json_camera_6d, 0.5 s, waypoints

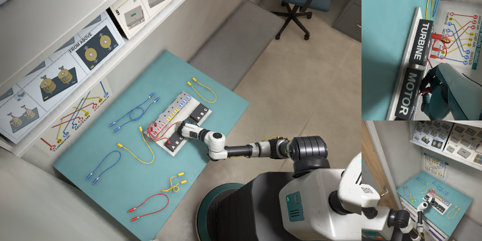R 27 14 1340, -18 -55 82, -98 12 -14, 0, tips 6 38 104, 20 53 108, 6 46 62, -10 43 56, -22 42 50. Base. Camera 1272, 5 -41 -91
{"arm": {"position": [0.027, 0.014, 1.340], "rotation": [0.019, 0.827, 0.562, -0.984, 0.115, -0.136], "gripper": 0.000, "thumb": [0.006, 0.038, 0.104], "index": [0.020, 0.053, 0.108], "middle": [0.006, 0.046, 0.062], "ring": [-0.010, 0.043, 0.056], "little": [-0.022, 0.042, 0.050]}, "base": [0.000, 0.000, 0.000]}

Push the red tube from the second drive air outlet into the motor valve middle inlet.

{"arm": {"position": [0.027, 0.013, 1.337], "rotation": [0.020, 0.825, 0.565, -0.984, 0.116, -0.135], "gripper": 0.000, "thumb": [0.018, 0.049, 0.100], "index": [0.022, 0.042, 0.101], "middle": [0.006, 0.046, 0.061], "ring": [-0.011, 0.044, 0.054], "little": [-0.022, 0.042, 0.049]}, "base": [0.000, 0.000, -0.001]}
